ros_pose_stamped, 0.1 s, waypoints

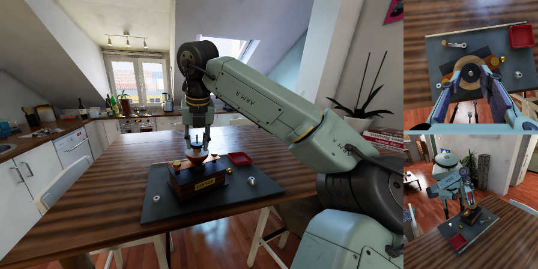R 645 128 180, 35 12 -93, 33 -95 1, 40. Base. Head 13 19. Camera 247 21 352, 92 21 -32, 22 -97 0
pose: {position: {x: 0.6446, y: 0.1281, z: 0.1803}, orientation: {x: -0.969, y: -0.162, z: -0.187, w: 0.029}}
gripper: {position: 0.0400}
base: {forward: 0.0000, left: 0.0000, turn_left: 0.000}
head: {pan: 0.226, tilt: 0.331}

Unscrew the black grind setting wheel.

pose: {position: {x: 0.6490, y: 0.1236, z: 0.1804}, orientation: {x: -0.872, y: -0.452, z: -0.166, w: 0.089}}
gripper: {position: 0.0370}
base: {forward: 0.0000, left: 0.0001, turn_left: 0.000}
head: {pan: 0.218, tilt: 0.332}
